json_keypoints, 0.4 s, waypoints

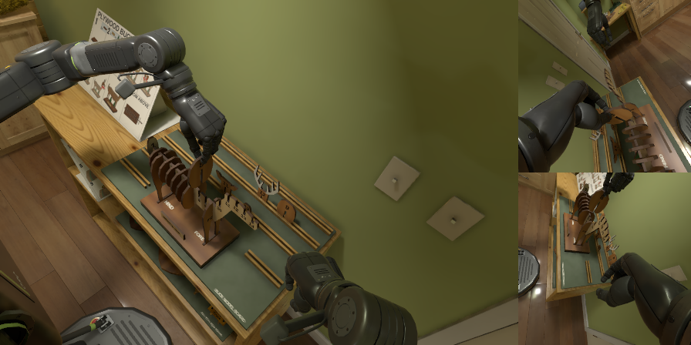R 376 -351 1155, 0 0 -100, 57 82 0, 6, tips 15 32 124, 15 62 126, 7 44 74, -10 40 66, -22 39 59. L 442 -26 1188, 0 -6 -100, -13 99 -6, 0, tips 15 -39 124, 16 -56 126, 6 -45 64, -10 -42 57, -22 -41 52. Base. Camera 145 -382 1703, 54 36 -76, 68 -72 14
{"right": {"points": [375.9, -350.9, 1275.4, 368.7, -361.4, 1155.4, 383.4, -340.4, 1155.4], "thumb": [15.1, 32.3, 124.2], "index": [15.5, 61.7, 125.7], "middle": [6.6, 44.1, 73.6], "ring": [-10.1, 40.3, 65.8], "little": [-21.8, 39.1, 59.2]}, "left": {"points": [442.2, -19.0, 1308.2, 440.3, -16.1, 1187.8, 442.9, -35.9, 1189.0], "thumb": [14.6, -39.3, 124.4], "index": [16.0, -55.5, 125.8], "middle": [6.3, -44.8, 64.1], "ring": [-10.4, -41.6, 57.4], "little": [-21.6, -40.9, 52.3]}, "base": [0.0, 0.0, 0.000]}

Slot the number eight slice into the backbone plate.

{"right": {"points": [376.3, -350.5, 1275.4, 369.0, -361.2, 1155.4, 383.8, -340.0, 1155.4], "thumb": [14.8, 32.6, 124.0], "index": [15.4, 62.1, 125.7], "middle": [6.5, 44.1, 73.0], "ring": [-10.1, 40.3, 66.0], "little": [-21.5, 39.1, 59.3]}, "left": {"points": [438.1, -22.4, 1258.7, 436.1, -20.1, 1138.3, 437.5, -40.0, 1139.6], "thumb": [16.6, -47.3, 122.4], "index": [17.2, -46.5, 122.8], "middle": [6.2, -44.3, 64.2], "ring": [-10.4, -42.6, 57.4], "little": [-21.1, -40.9, 52.3]}, "base": [-0.1, -0.1, 0.000]}
